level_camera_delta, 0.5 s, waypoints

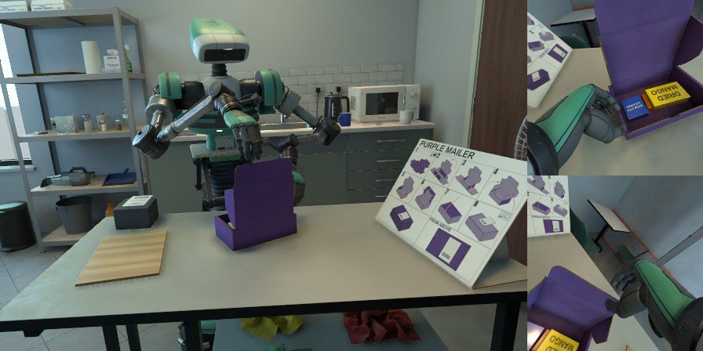R -39 185 926, 11 97 -20, 47 -23 -85, 28, tips 15 25 124, 21 68 126, 4 68 126, -12 68 122, -27 71 109. L 38 379 1089, -40 90 -19, -50 -4 87, 28, tips 18 -24 124, 21 -66 124, 4 -69 125, -12 -70 121, -27 -72 109. Base. Camera 456, -1 25 97, 100 5 0

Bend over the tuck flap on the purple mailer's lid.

R503530495499500499483t500508500i500490500m500490500r500491500l500491500 L500517501502499499501t497499500i500497501m500500500r500500500l500500500 B500500500
